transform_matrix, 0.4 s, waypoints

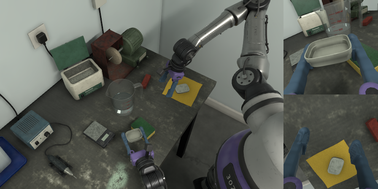R 284 -453 131, 29 4 -96, 12 -99 0, 75. L 462 -267 92, 20 -98 -2, -98 -20 -1, 59. Camera 504 205 970, -10 -60 -79, -99 17 0
right matrix: 0.950 0.122 0.288 0.284 0.116 -0.992 0.038 -0.453 0.291 -0.003 -0.957 0.131; gripper: 0.075
left matrix: -0.002 -0.980 0.199 0.462 -0.020 -0.199 -0.980 -0.267 1.000 -0.006 -0.019 0.092; gripper: 0.059

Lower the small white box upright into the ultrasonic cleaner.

right matrix: 0.920 0.163 0.356 0.385 0.152 -0.987 0.061 -0.343 0.361 -0.002 -0.933 0.165; gripper: 0.076
left matrix: -0.002 -0.980 0.199 0.462 -0.020 -0.199 -0.980 -0.267 1.000 -0.006 -0.019 0.093; gripper: 0.053
